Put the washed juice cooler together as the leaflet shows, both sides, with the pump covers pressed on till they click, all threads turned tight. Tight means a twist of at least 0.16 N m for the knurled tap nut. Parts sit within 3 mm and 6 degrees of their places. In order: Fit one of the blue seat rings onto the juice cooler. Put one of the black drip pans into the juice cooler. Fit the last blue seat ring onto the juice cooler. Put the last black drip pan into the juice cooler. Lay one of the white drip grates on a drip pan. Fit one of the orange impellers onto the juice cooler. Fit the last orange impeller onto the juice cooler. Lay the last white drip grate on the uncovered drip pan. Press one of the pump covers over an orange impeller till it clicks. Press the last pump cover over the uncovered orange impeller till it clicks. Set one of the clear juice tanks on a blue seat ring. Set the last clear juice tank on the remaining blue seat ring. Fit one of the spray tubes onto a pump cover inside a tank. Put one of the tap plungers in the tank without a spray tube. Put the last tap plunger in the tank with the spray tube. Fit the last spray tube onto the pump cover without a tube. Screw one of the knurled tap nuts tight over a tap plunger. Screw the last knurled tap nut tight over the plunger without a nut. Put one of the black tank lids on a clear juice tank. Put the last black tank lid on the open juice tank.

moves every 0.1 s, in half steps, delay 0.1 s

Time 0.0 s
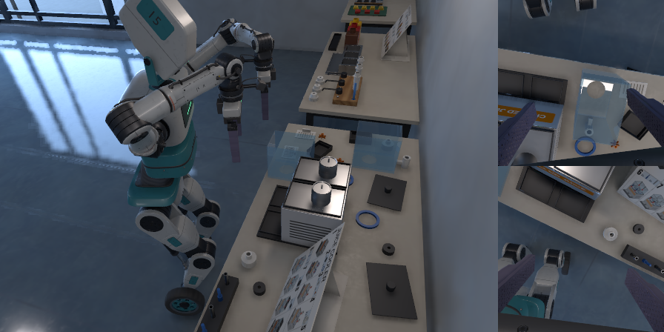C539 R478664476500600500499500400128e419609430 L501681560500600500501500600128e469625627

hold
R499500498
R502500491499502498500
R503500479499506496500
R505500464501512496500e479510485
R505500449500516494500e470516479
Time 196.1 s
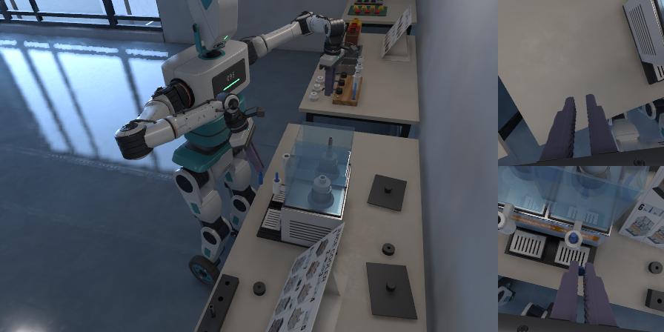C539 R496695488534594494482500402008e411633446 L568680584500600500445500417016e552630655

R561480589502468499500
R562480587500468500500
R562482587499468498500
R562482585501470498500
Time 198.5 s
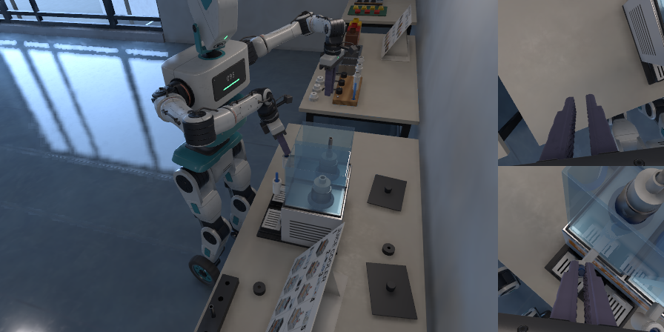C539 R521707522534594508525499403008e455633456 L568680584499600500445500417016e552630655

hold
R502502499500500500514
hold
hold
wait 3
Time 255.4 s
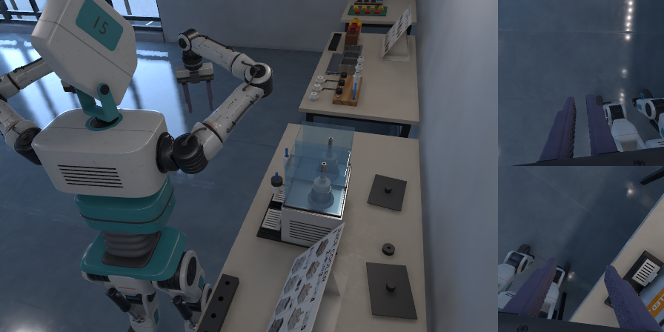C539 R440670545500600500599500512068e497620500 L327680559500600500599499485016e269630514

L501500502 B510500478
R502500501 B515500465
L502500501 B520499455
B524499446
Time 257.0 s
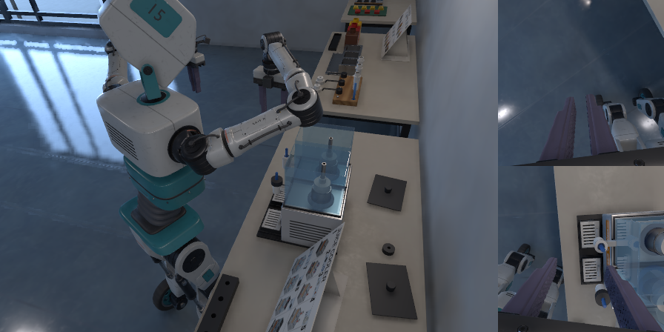C539 R510670527500600500586500449068e527620456 L429680607500600499569500427016e356630607

L496500499 B505500489
R497500503 L496500501
hold
hold
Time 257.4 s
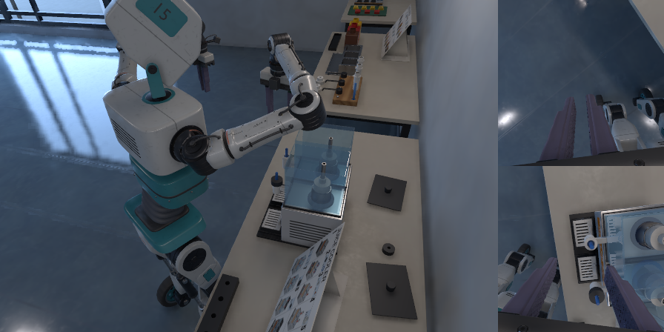C539 R514670525500600500583500445068e528620453 L436680608500600499566500424016e363630611

L500500500
hold
hold
R518502489503504497500
R538506480507510496500
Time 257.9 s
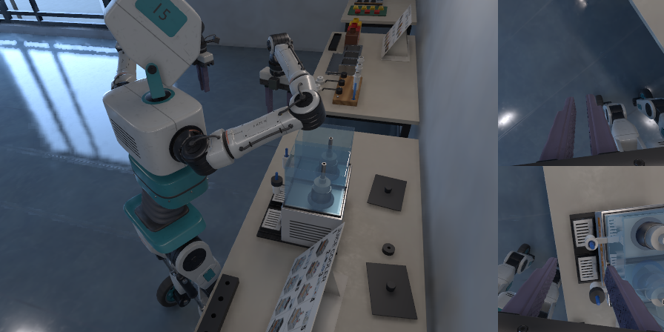C539 R514670525500600500583500445068e528620453 L436680608500600499566500425016e363630610

R563510465511516495500
R583512455514518492500
R592510451520520489500
R596508448521522486500e493526405
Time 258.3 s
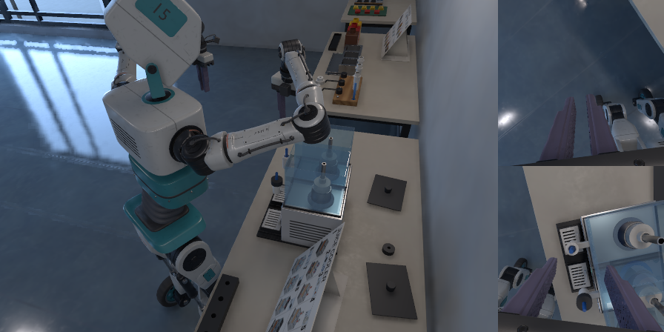C539 R527672518505600508577501436068e530625440 L436680608500600499566499425016e363630610

R596504448521522486500e487524410
R596500448521522486500
R598500447521520486500
R598498447521520484500
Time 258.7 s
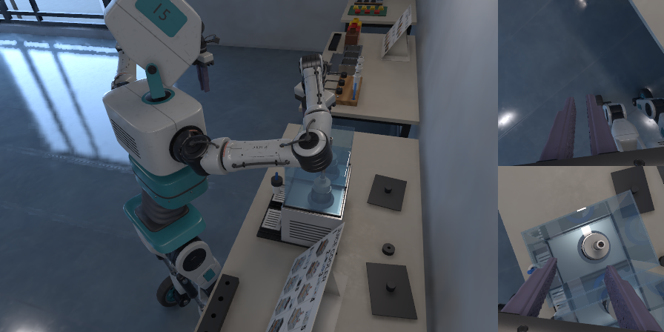C539 R548673506517596522566506425068e527631420 L436680608500600499566499425016e363630610

R597496445517520485500
R597498445513518488500
R595506444508510492500
R588516441
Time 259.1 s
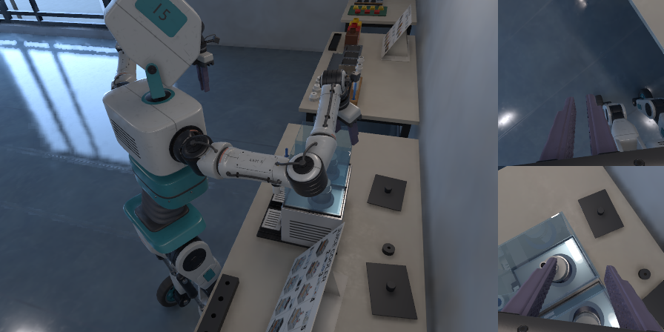C539 R570672494530590532555511417068e523637407 L436680608500600499566499425016e363630610

R582532443e492508486
R576550443e492508486
R566564445
R557578450
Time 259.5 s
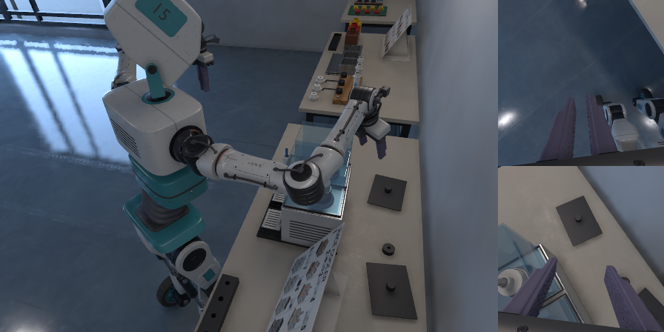C539 R589679481532589532554511417068e521640404 L436680608500600499566499425016e363630610

R550586454500502500500
R543590458
R539592459496502499500
R534596458492502500500
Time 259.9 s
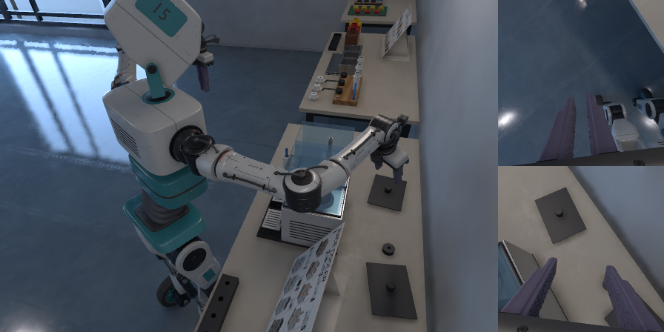C539 R600698470531589532554511416068e520644402 L436680608500600499566500425016e363630610

R529600461492504502500
R524602465492504502500
R518604468490504501500e514516523
R511604472490504501500e515516527
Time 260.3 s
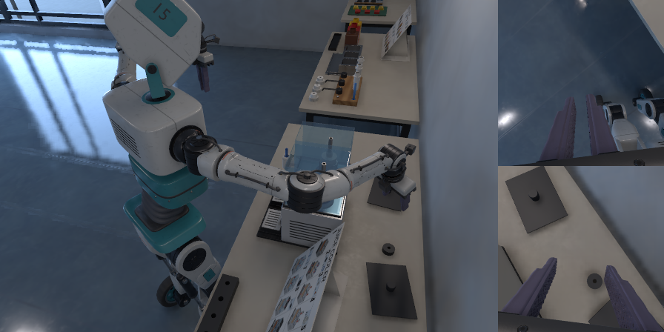C539 R607720461530592526552507415068e522648406 L436680608500600499566500425016e363630610

R506604476490504501500
R502608477492502502500
R501606479494502502500
R500598484
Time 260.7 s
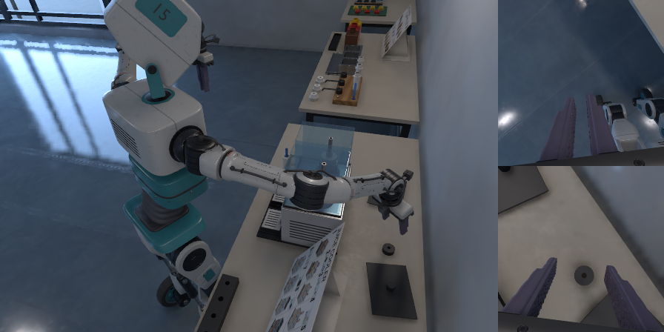C539 R609744456529594519550502413068e526654412 L436680608500600499566500425016e363630610

R499576490498500499500
R498552494
R499526498
hold
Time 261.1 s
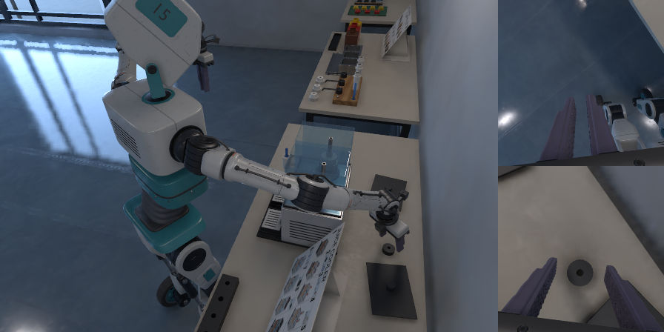C539 R609762453530594517550500413068e527662418 L436680608500600499566500425016e363630610

hold
R500514500
R500530500
R500534500
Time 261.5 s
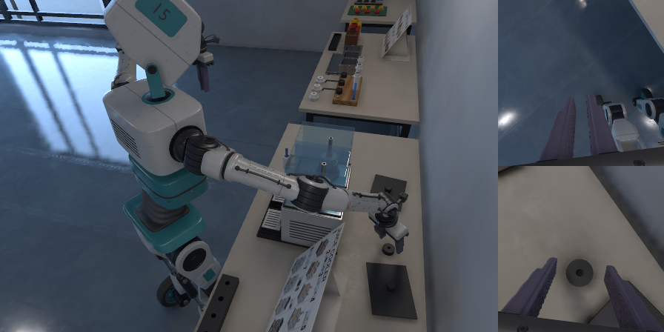C539 R609764453530594517550500413068e527664419 L436680608500600499566500425016e363630610

R500530500500502500500
R498520499
R500506500
hold
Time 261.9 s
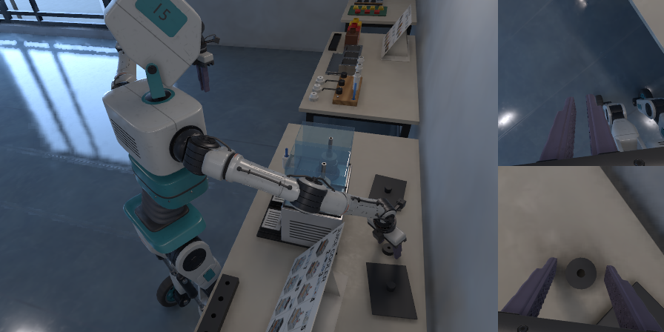C539 R608770453530594517549500413068e527668423 L436680608500600499566500425016e363630610

R500498500500500500460
R500500500500500500460
R500500500500500500460
hold
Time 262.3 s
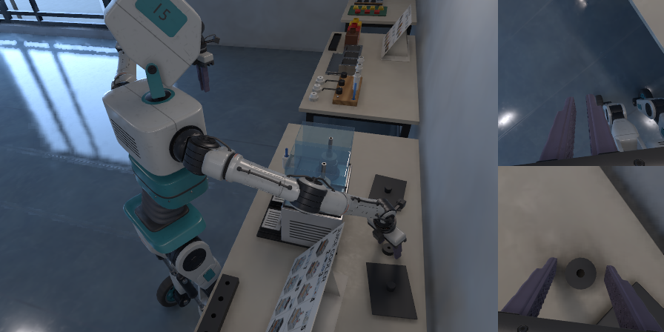C539 R608770453530594517549500413058e527668423 L436680608500600499566500425016e363630610

R500500500500500500460
R500500500500500500490
R500500500500500500490
R500500500500500500490
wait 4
R500482500
R500458500e503466481
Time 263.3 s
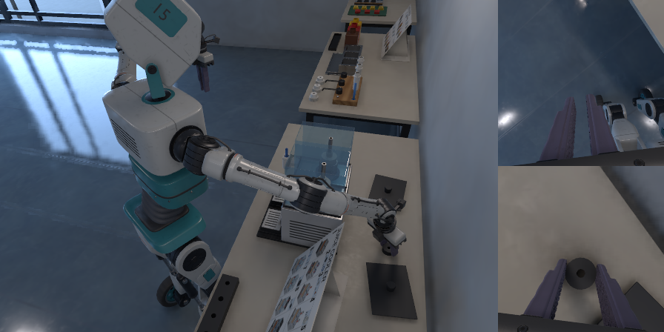C539 R608770453530594517549500413041e527668423 L436680608500600499566500425016e363630610

R500432500e500454469
R500412500e496448462
R502402499e495450464
R502398499
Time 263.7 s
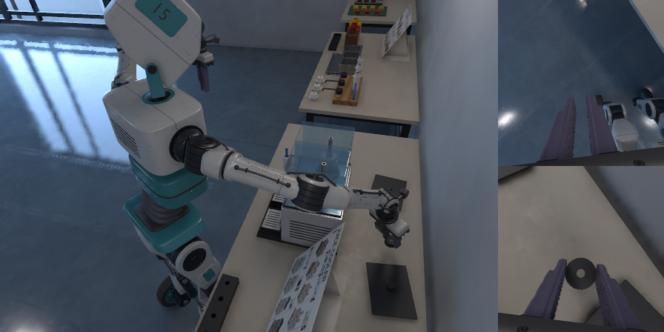C539 R609756453530594517549500413041e526659416 L436680608500600499566500425016e363630610

R500398500
R501396502
R497396505
R492398508
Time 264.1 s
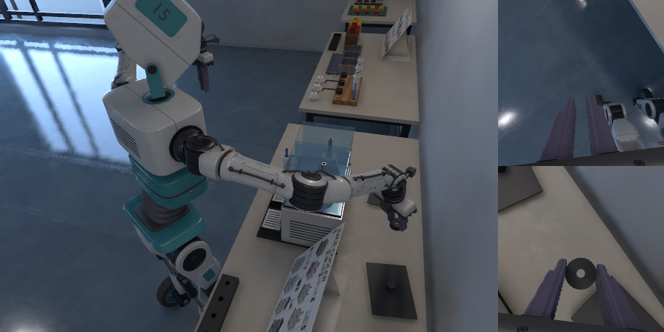C539 R609733453530594517549500413041e524650409 L436680608500600499566500425016e363630610

R483400515
R474404519
R465408526
R457412532e491478490
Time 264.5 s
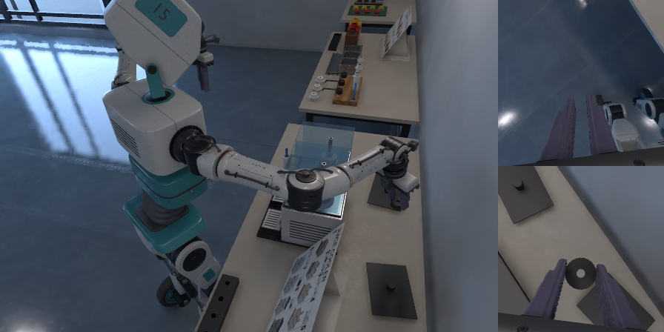C539 R605710456530594517549500413041e521645404 L436680608500600499566500425016e363630610

R450418536
R444422540
R441426543
R440428545
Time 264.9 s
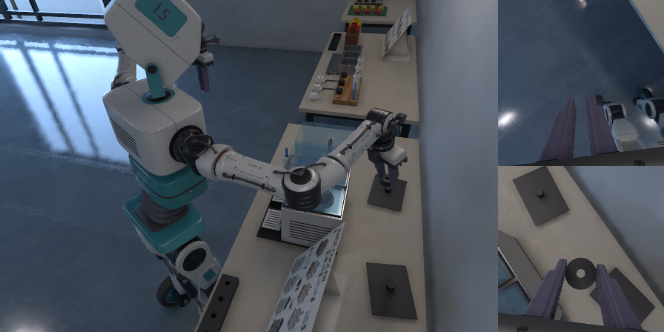C539 R594691464530594517549500413041e520642402 L436680608500600499566500425016e363630610

R438434547
R433440551
R428448554
R422460556e507476517
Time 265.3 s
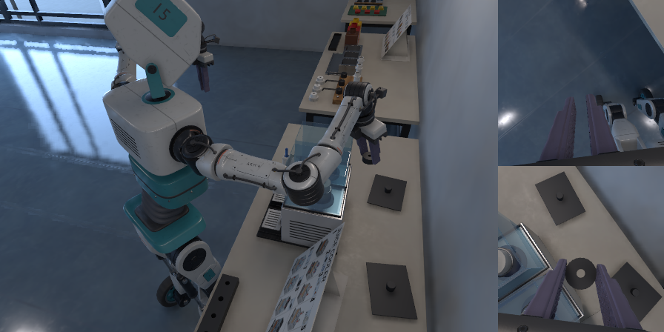C539 R580676474530594517549500413041e521639404 L436680608500600499566500425016e363630610

R418472559
R416482559
R417494561
R415500562
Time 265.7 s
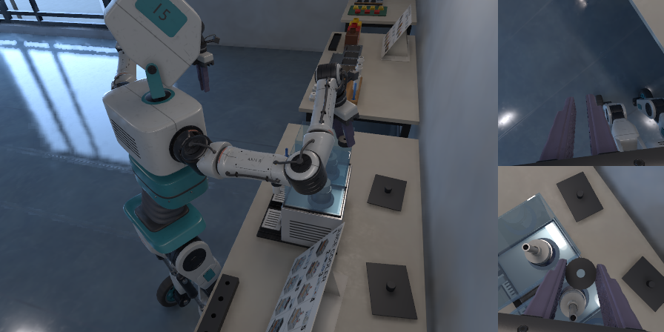C539 R562669486531594516549499413041e523634408 L436680608500600499566500425016e363630610

R415504562
R415504562e514474546
R415504562e514472552
R417506561e512470561
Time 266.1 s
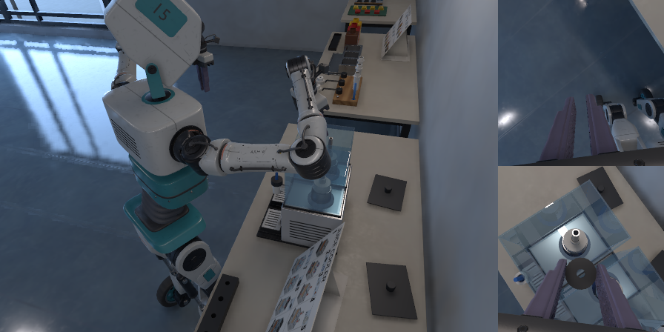C539 R544670500530594516549500413041e526629417 L436680608500600500566500425016e363630610

R417514561
R423524562
R439546558
R458568551
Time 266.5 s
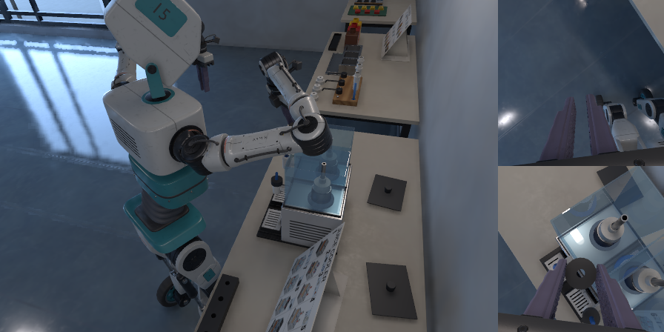C539 R525673514530594516549499413041e529624433 L436680608500600500566500425016e363630610

R481584536
R502586522e509530518
R509570512e507524502
R505548505
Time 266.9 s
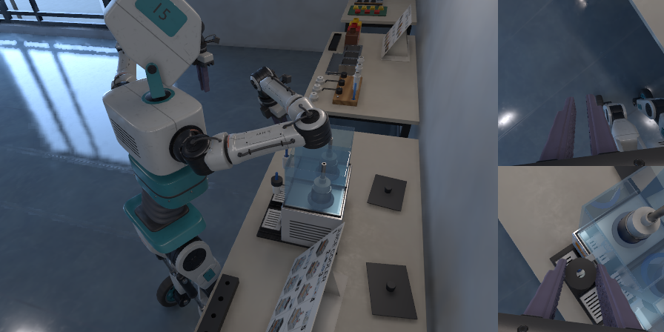C539 R520690522530594516549500413041e531628443 L436680608500600499566500425016e363630610

R502524499
R502506499
hold
hold
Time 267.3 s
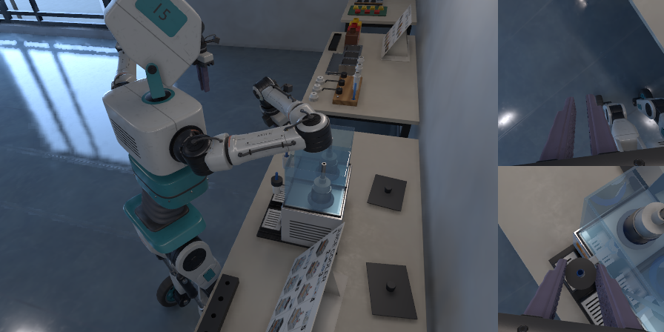C539 R521697523530594517549500413041e531631443 L436680608500600499566500425016e363630610

R499508498
R498516499
R500518500
R500518500
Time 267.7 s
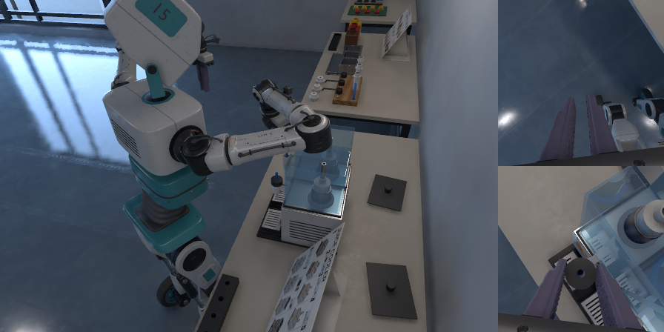C539 R521699523530594517549500413041e532632443 L436680608500600499566500425016e363630610

R500524500
R500532500
R500534500
R500532500
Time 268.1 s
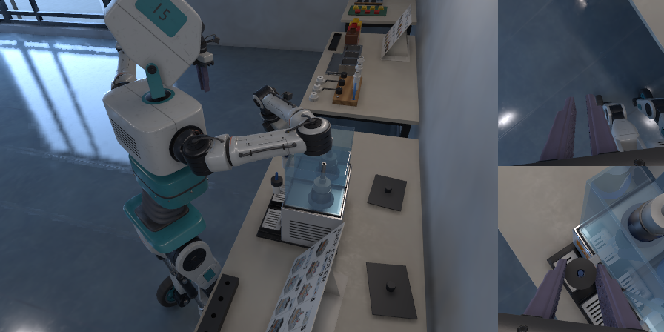C539 R521705523530594517549500413041e532635443 L436680608500600499566500425016e363630610

R500526500
R500516500
R500508500
hold
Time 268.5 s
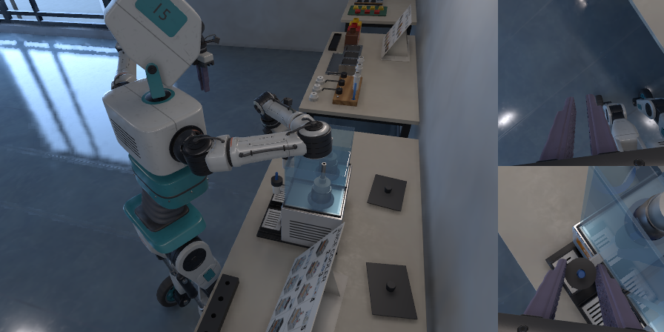C539 R521710523530594517549500413041e532637444 L436680608500600499566500425016e363630610

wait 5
R499498498
hold
hold
R500498500500500500510
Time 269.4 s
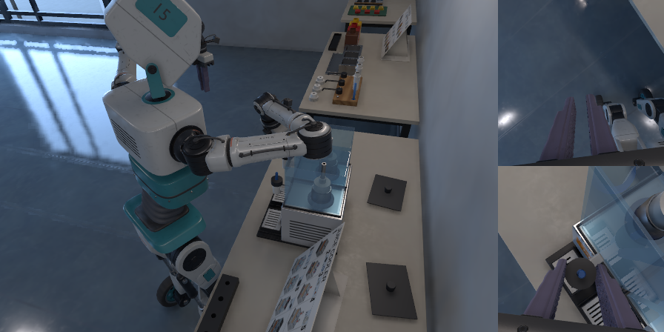C539 R521710523530594517549500413041e533638443 L436680608500600499566500425016e363630610

R500498500500500500506
hold
hold
hold
hold
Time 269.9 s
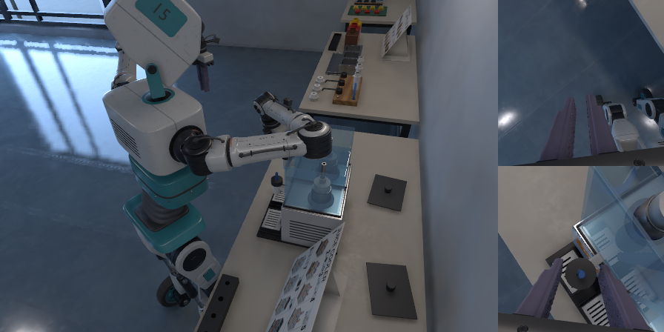C539 R521710523530594517549500413047e532638443 L436680608500600499566500425016e363630610

R500502500499498502500
R498502499492490510500
R498502499487482520500
R498502499484480525500
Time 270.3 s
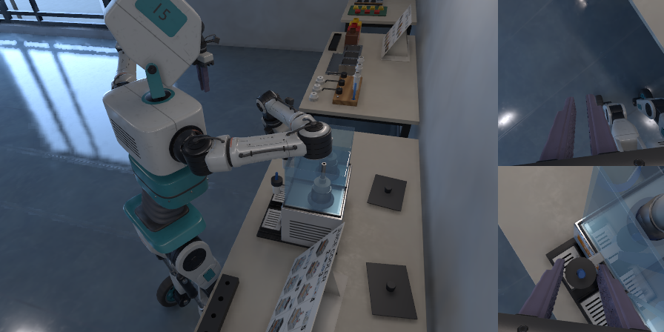C539 R521710522524596514554500416047e532638443 L436680608500600499566500425016e363630610

R498502499482478525500
R497502497481478524500e499496521
R498502499482472519500
R498500499489444511500
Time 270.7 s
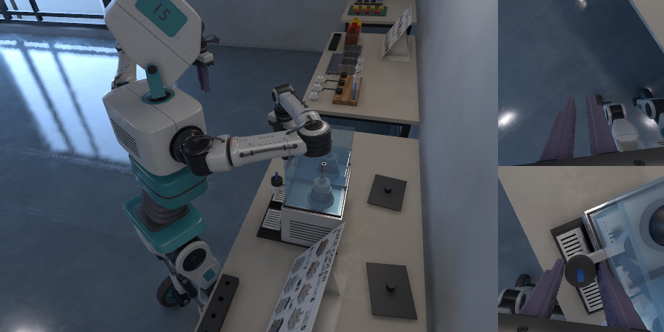C539 R520710522504600503567500426047e533638445 L436680608500600500566500425016e363630610

R498500501495414503500
R502500499499400498500
R502500499500396500500e500500500
R500500500500398500500
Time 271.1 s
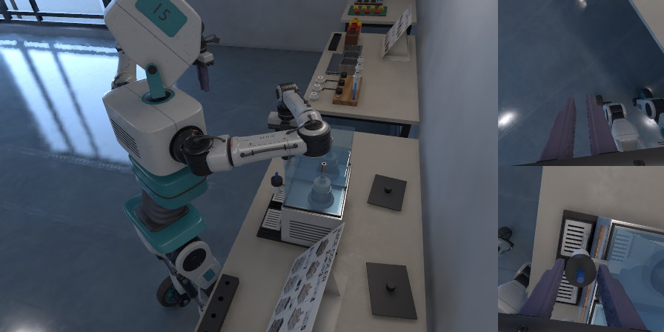C539 R520710522500600500598500482047e533639448 L436680608500600499566500425016e363630610

R500500500500398500500
R500502500500396500500e501504502
R500500500502398499500
R500500500502398499500
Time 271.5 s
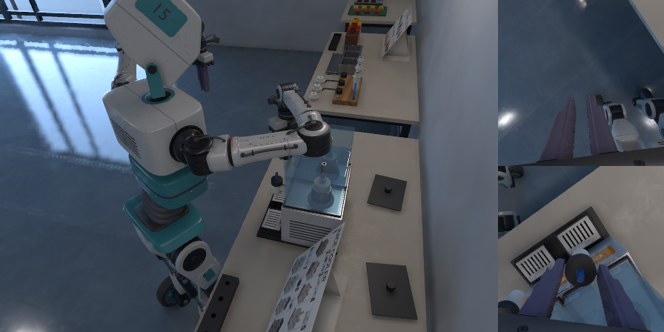C539 R520710522500600500582500558047e533640448 L436680608500600499566500425016e363630610

R500500500499398498500e500500500
R500500500499398498500
R500500500500396500500
R502500499500396500500e500502500
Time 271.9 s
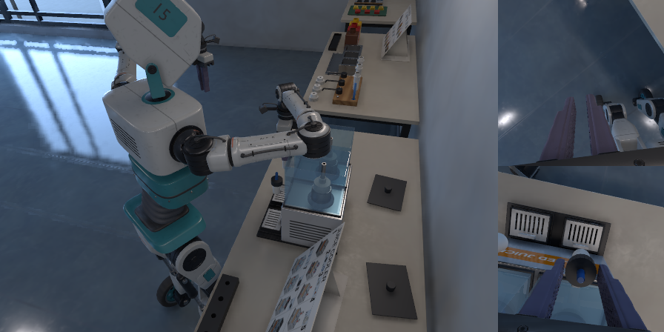C539 R520710522500600500517500599047e533640448 L436680608500600499566500425016e363630610

R502500499500398500500
R500500500500398500500
R500500500500398500500e500500500
R498500501500398500500
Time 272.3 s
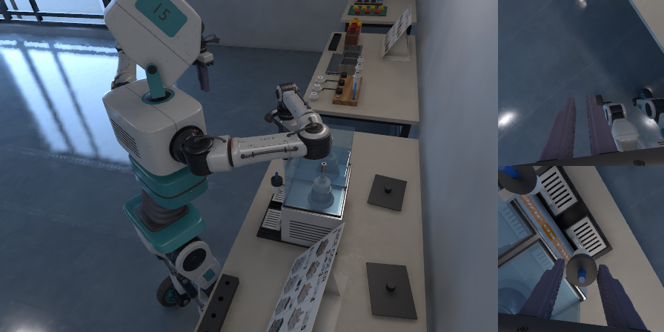C539 R520710522500600500442500581047e533641448 L436680608500600499566500425016e363630610

R498500501500406500490
R500500500500442500500
R500500500501480502500
hold
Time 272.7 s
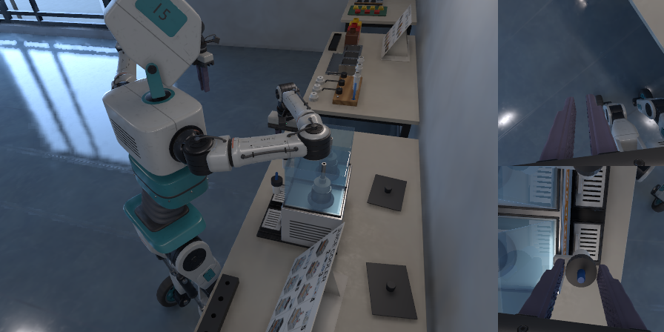C539 R520710522500600500408500538047e533642448 L436680608500600499566500425016e363630610

R500500500500500500500
hold
hold
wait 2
R500500500500546500500
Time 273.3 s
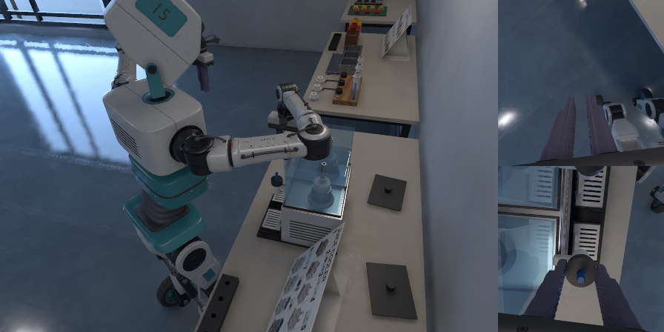C539 R520710522500600500407500538040e533642448 L436680608500600499566500425016e363630610

R500500500500592500500e499490498
R502500499500606500500
R502500499500608500500
R502500499500610500500
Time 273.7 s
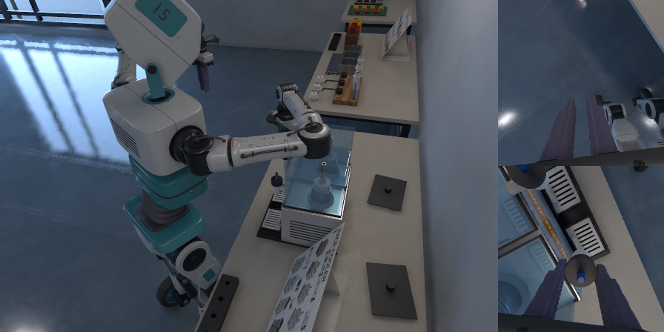C539 R520711522500600500450499586040e533641448 L436680608500600499566500425016e363630610

R500500500500608500500e499494504
R500500500500608500500
R500500500500608500500
R500500500498608501500e499494504
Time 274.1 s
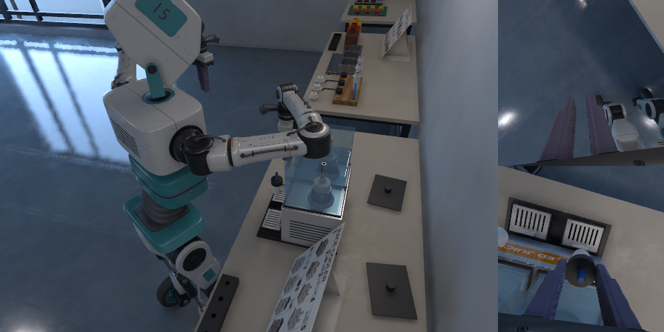C539 R520711522500600501530499595040e533640447 L436680608500600499566500425016e363630610

R500500500498608501500
R500500500500610500500
R500500500500610500500e499492498
R500500500500608500500
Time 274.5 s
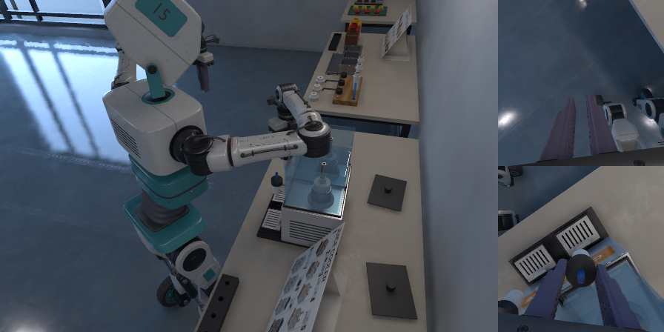C539 R520711522500600500591500541040e533640448 L436680608500600499566500425016e363630610

R500500500500608500500
R500500500500608500500
R498500501500608500500e500496500
R498500501500608500500
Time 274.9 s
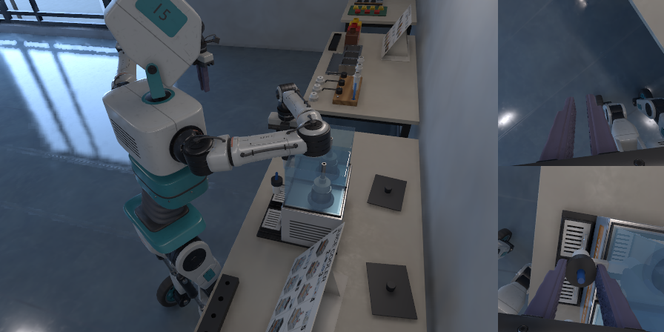C539 R520711522500600500592500461040e533639448 L436680608500600499566500425016e363630610

R498500501500608500500e499492498
R499500498500608500500
R500500500500608500500
R500500500500608500500e499492498
